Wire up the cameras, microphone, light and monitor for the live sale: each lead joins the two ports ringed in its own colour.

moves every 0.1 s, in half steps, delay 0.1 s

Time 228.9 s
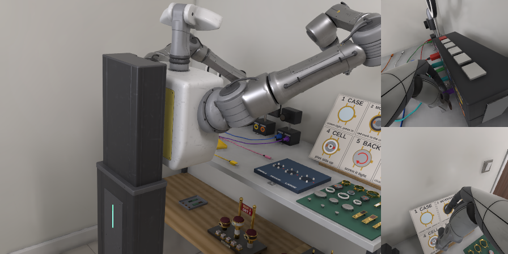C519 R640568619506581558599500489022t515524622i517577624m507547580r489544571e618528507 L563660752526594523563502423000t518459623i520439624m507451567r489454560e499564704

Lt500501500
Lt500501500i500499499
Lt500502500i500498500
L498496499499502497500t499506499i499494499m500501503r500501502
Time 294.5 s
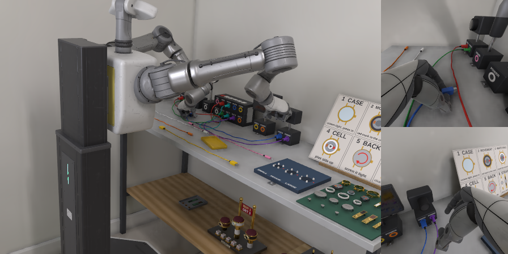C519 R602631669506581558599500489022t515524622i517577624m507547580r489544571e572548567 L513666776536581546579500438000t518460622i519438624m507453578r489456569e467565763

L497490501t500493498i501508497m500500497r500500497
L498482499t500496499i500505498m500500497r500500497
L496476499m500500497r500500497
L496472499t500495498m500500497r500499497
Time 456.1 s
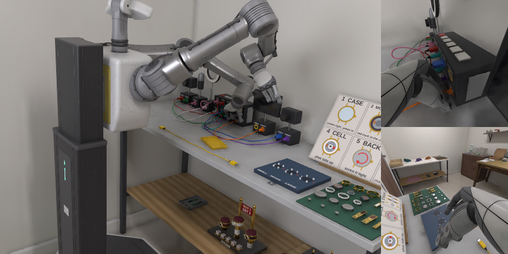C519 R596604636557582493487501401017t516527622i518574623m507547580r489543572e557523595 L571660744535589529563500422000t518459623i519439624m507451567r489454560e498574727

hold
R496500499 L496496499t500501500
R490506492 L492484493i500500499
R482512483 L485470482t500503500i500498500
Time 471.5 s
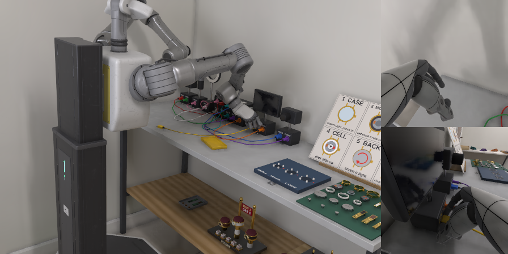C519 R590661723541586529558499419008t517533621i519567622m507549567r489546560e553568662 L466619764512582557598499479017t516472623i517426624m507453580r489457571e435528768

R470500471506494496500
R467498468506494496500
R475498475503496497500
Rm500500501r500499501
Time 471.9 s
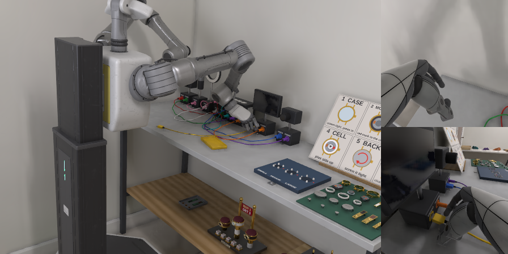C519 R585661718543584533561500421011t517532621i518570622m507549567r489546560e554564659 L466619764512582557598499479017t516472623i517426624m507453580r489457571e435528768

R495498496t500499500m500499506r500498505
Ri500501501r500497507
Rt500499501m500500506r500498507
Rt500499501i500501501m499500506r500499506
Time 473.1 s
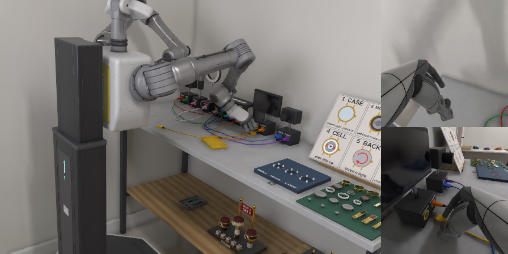C519 R584661717543584533561500421000t518540622i519563624m506547580r489543571e554564659 L466619764512582557598499479017t516472623i517426624m507453580r489457571e435528768

Rt501505500i500494500
Rt501504500i501494499
Rt501505498i501495497m500500499
Rt501512495i502489493m500500497r500501497
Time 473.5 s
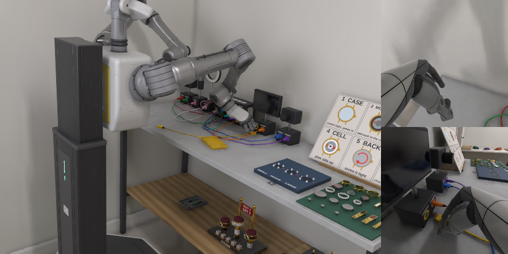C519 R584661718543584533561500421000t519545623i520557624m506547580r489543571e554564659 L466619764512582557598499479017t516472623i517426624m507453580r489457571e435528768

R501496498t501507498i501493497m500500496r500500497
R502492501t500503499i500497499r500500497
R506490502t500502499i500498499m500500497r500500497
R509494505m500500497r500500497
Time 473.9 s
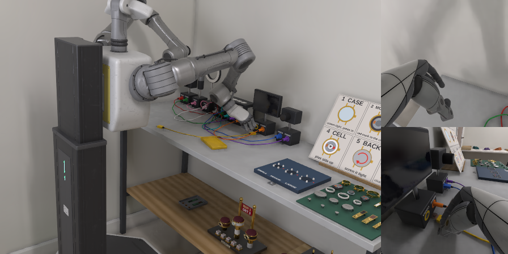C519 R584660718543584533561500421000t519545622i519557624m507547576r489544567e554563659 L466619764512582557598499479017t516472623i517426624m507453580r489457571e435528768

R511498506r500501498
R510500508i501498499
R512498508
R512500508t501502499
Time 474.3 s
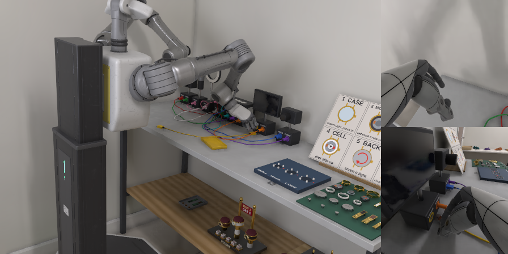C519 R587660720543584533561500421000t519545622i520558624m507547574r489545565e553564660 L466619764512582557598499479017t516472623i517426624m507453580r489457571e435528768

R509500505
R504498499
hold
hold
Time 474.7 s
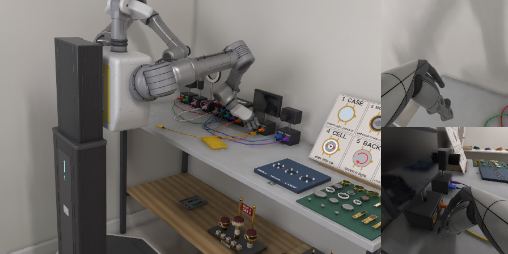C519 R588660721543584533561500421000t519545622i520558624m507547574r489545565e553565660 L466619764512582557598499479017t516472623i517426624m507453580r489457571e435528768

hold
hold
R489496490501504498500t500501499
R478494484503506499500t499497500i499503499m500500501r500500502
R471494480503508497500t498488500i498511500m500500502r500499504
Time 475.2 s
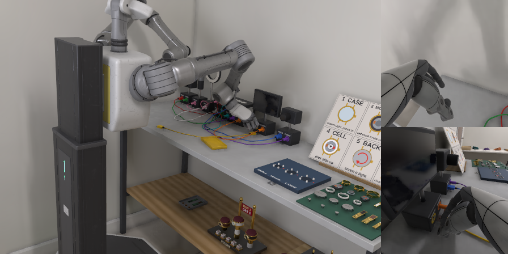C519 R586660720544584533560500420000t519544622i520558623m507547574r489545566e553564660 L466619764512582557598499479017t516472623i517426624m507453580r489457571e435528768

R474492478503508497500t497483500i497516500m500500502r500499505
R474492478501508498500i498514500m500500502r500499504
R473494480501508498500m500500502
R473494480501510496500i500502500m500500504
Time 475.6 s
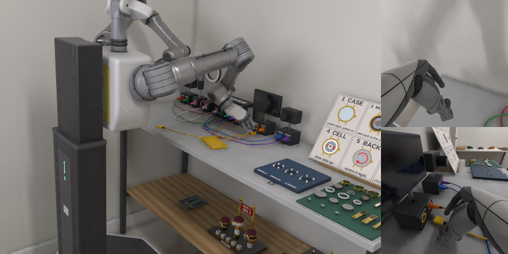C519 R581659716548582531555500417017t516528622i517575623m507547577r489543571e553562660 L466619764512582557598499479017t516472623i517426624m507453580r489457571e435528768

R477494482501508496500
R487494487
R496498494500502500500i500499500
hold
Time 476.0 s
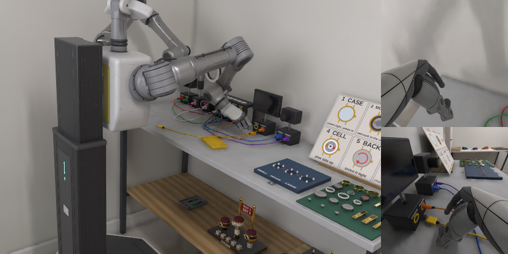C519 R577658713550581530552499414017t516527622i517575623m507547580r489543571e552562661 L466619764512582557598499479017t516472623i517426624m507453580r489457571e435528768

Rt500501500i500499500
R503500499i500499500
R518506504502502501500t500502500i500498499
R533516509502506501500t500508498i501492497m500500498r500501498
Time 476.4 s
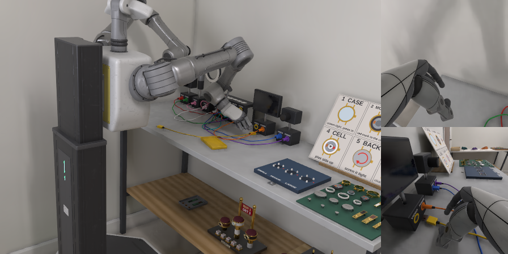C519 R579659714550581530551500414016t516528622i518574623m507547580r489543571e552563661 L466619764512582557598499479017t516472623i517426624m507453580r489457571e435528768

R539524511499508502500t500501500i500499500m500500501r501500500
R533528509500506500500t500507499i501494499m500500499r500500499
R520530505t499497501i499503502m500500502r500500501
R508526501r500500501
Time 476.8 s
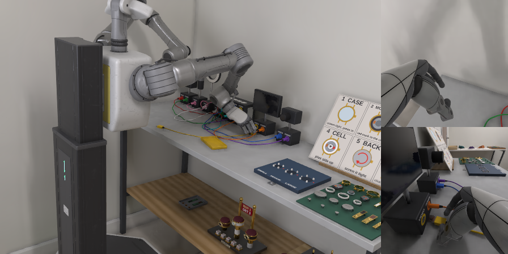C519 R586665716551581527547500412008t517533621i518569622m507546579r489543570e552570662 L466619764512582557598499479017t516472623i517426624m507453580r489457571e435528768

R503516499i499504502
Ri499504501m500501500
R501506496i499504501
hold
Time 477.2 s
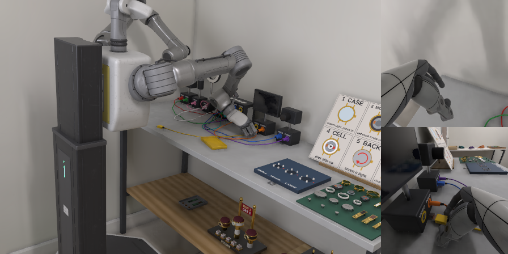C519 R586666716552581527547499412014t516529622i518572623m507547580r489543571e552571663 L466619764512582557598499480017t516472623i517426624m507453580r489457571e435528768

Rt500501501i500500501
Rt500504501i500496501
Ri500496500
Rt501505500i501495500
Rt501505500i501495500
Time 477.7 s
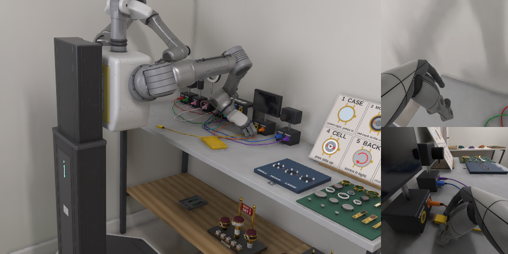C519 R586666716552581527547500412008t517533622i518568624m507547580r489543571e552571662 L466619764512582557598499479017t516472623i517426624m507453580r489457571e435528768

Rt501505500
Rt500504499i500496498
Rt501508497i501491496m500500497r500500497
Rt501511496i502488494
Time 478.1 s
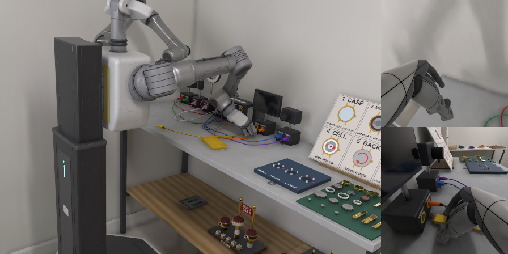C519 R586666716552581527547500412006t517535622i518567623m507547579r489543571e552571662 L466619764512582557598499479017t516472623i517426624m507453580r489457571e435528768

R500496500t501511497i502488496m500500496r500500497
R498488499t501511497i502489496m500500497r500500497
R497480497t501511497m500500497r500500497
R494474494t501510497m500500497r500500497
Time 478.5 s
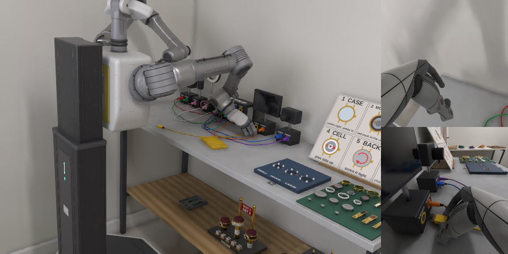C519 R586665716551581528547500412005t517536622i519567624m507547575r489544566e552570662 L466619764512582556598499479017t516472623i517426624m507453580r489457571e435528768

R491470490t501510497m500500497r500501497
R489468488
R491478490t501509497i501490496m500500497r500501497
Rt500506499i500494498m500500497r500501497
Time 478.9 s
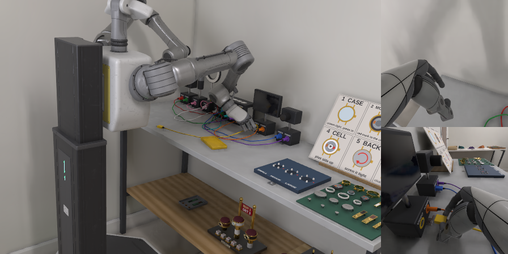C519 R584659714551581528548500412005t517535622i518566624m507547571r489545562e553565660 L466619764512582557598499480017t516472623i517426624m507453580r489457571e435528768

Rt500505499i500495498m500501497
Rt500505499m500501499r500501499
Rr500501500
Rt500507498i501493497m500500501r500500501
R499498502499496502500t501512495i502487494r500500502
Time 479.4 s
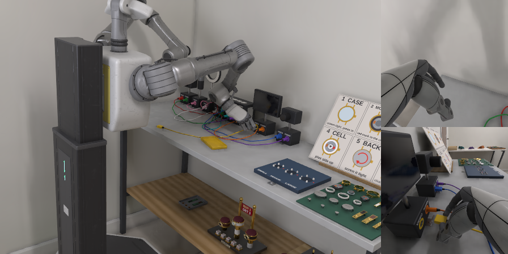C519 R584659714551581528548500412006t517535622i518567624m507548569r489546561e553565660 L466619764512582557598499479017t516472623i517426624m507453580r489457571e435528768

R501498504499492504500t502518493i504482491r500500501
R502498507499490502500t502518493m500500499r500501499
R502498507499488502500t502518494
R502498507499488502500t501517494
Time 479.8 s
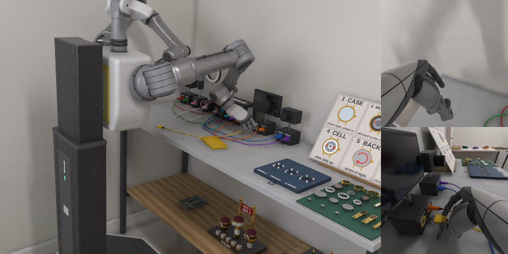C519 R584660716548583530554500416005t517536622i522566624m507548569r489547561e553564660 L466619764512582557598499479017t516472623i517426624m507453580r489457571e435528768

R502498507499490502500t502517494
R502500507497490501500t502517494
R502498505499490502500
R499498502499494502500
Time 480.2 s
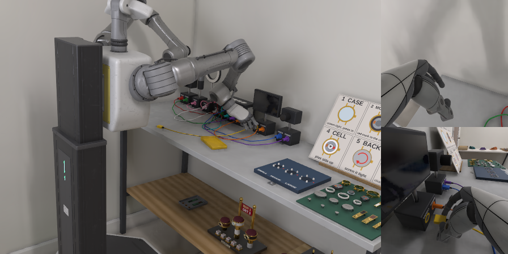C519 R585660718544584533560500420004t517536622i522566624m507548568r489547561e554564659 L466619764512582556598499479017t516472623i517426624m507453580r489457571e435528768

hold
hold
hold
R500498500500504500500
R501496503499510502500
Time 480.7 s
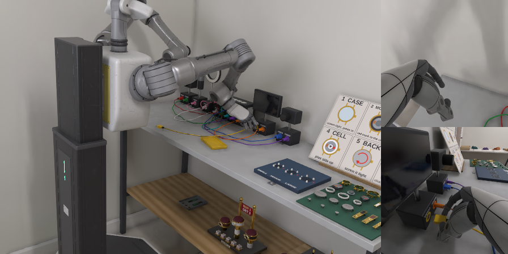C519 R584660719544584532559500419004t517536622i522566624m507548568r489547561e554564659 L466619764512582557598499479017t516472623i517426624m507453580r489457571e435528768

R501496504499512504500
R501496504499512504500
R501498503499510502500
R501498503499510502500
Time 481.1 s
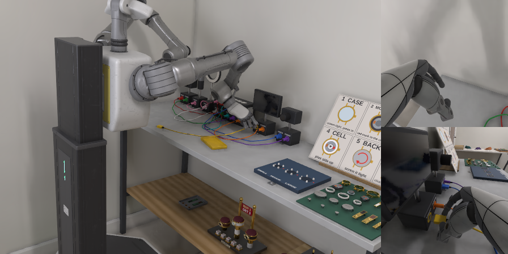C519 R585659720545585527552500414004t517536622i522566624m507548568r489547561e553566661 L466619764512582557598499479017t516472623i517426624m507453580r489457571e435528768

R503498503t504517494m500501499
R508498503t505517494
R509500499t505517494
R508502494t505517494
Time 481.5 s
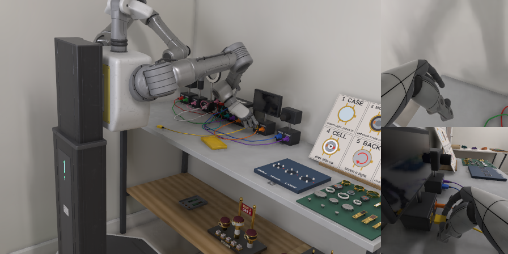C519 R586659720545586526550500413005t517536622i522566624m507549568r489547561e552567662 L466619764512582557598499479017t516472623i517426624m507453580r489457571e435528768

R510504491t506521492i501480489
R510504491t506524489i501476486
R506502496t506525489i504478487r499500499
R503498503t506520492i503483491m500500499
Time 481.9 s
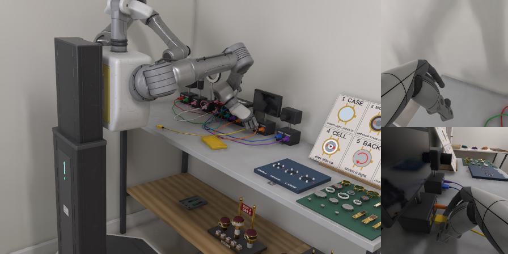C519 R587660719545586526550500414005t517536622i519566623m507549568r489547561e553568661 L466619764512582557598499479017t516472623i517426624m507453580r489457571e435528768

R504496508t506523490i504479489
R508496509t506527488i505476486
Rt507530486i506473484m500500501
Rt507533483i507470480
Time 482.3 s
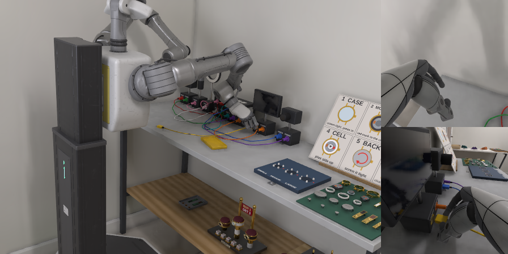C519 R587660720545586526550500413005t517536622i518566623m507549567r488547560e552568662 L466619764512582557598499479017t516472623i517426624m507453580r489457571e435528768

Rt508536480i508467477
hold
Rt508535481
hold
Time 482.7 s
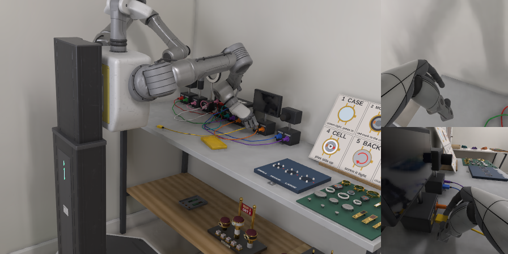C519 R587660720545586526550500413005t518537622i518567623m507549568r488547560e552568662 L466619764512582557598499479017t516472623i517426624m507453580r489457571e435528768

hold
R503500499
R498500495
R492500491
R491498490
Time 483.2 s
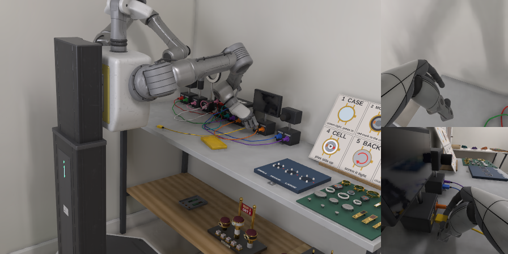C519 R587660720545585526550500413004t518538622i518567623m507549568r488547560e553567661 L466619764512582556598499479017t516472623i517426624m507453580r489457571e435528768

R492496493t507530484i507469481m500500499
Rt506525488i506473485m500500498r500501498
Rt505520491i504478489m500501497
R499498497t505516493i503482492m500500499r500501499
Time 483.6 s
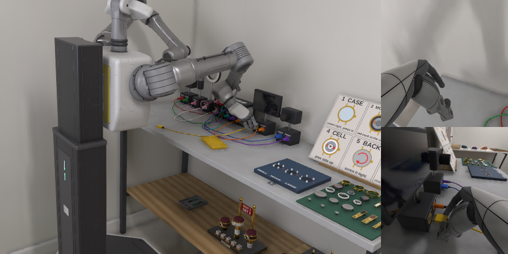C519 R585660719545585526550500413005t517537622i518567623m507549566r488547559e553567661 L466619764512582557598499479017t516472623i517426624m507453580r489457571e435528768

Rt505516494m500500501r500500501
Rt505516494m500499502
Rt505517493i503483492
R499498496t505517493
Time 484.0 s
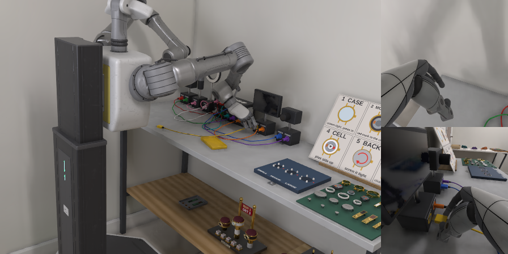C519 R585660719545585526550500413005t517537622i518567623m507549567r488547559e553567661 L466619764512582557598499479017t516472623i517426624m507453580r489457571e435528768

Rt505517493
Rt505517493
Rt505517493
Rt505517493
R499498497500498500500t505517493
R498496499499494502500t505517493
R498496499497492501500t505517493
R500496500497490501500t505517493
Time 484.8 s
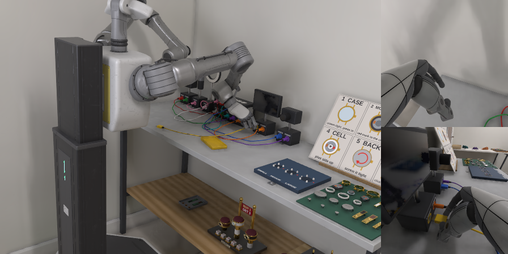C519 R585660719543586527553500415005t517537622i518567623m507549567r488547559e553566661 L466619764512582557598499479017t516472623i517426624m507453580r489457571e435528768

R500498500499490502500t505517493
R500496500499492504500t505517493
R502496501499494502500t505517493
R505498504t505517493
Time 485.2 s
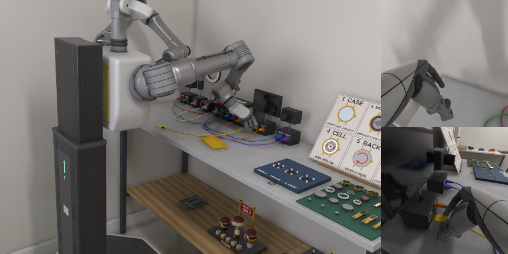C519 R585659720540587528558500418005t517537622i518567623m507549567r488547559e554565660 L466619764512582557598499479017t516472623i517426624m507453580r489457571e435528768

R508500503t505517493
R508502496t505517493
R509502492500500500500t506519492i504481491
R509506492t506522490i505478489r500499501
